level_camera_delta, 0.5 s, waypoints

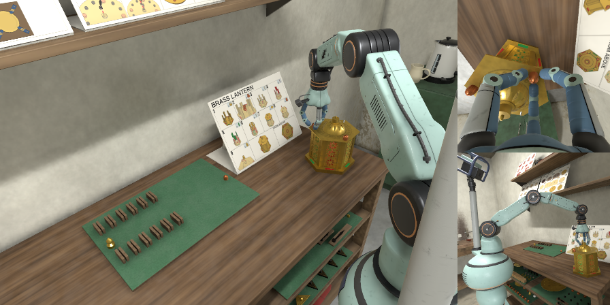R 299 620 1061, 1 100 1, -2 -1 100, 24, tips 0 -20 147, 17 10 146, -17 10 147. Base. Camera 1587, -3 57 82, 100 5 0

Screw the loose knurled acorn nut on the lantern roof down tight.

R500500500499368499501t500500500i500500500m500500500 B500500500
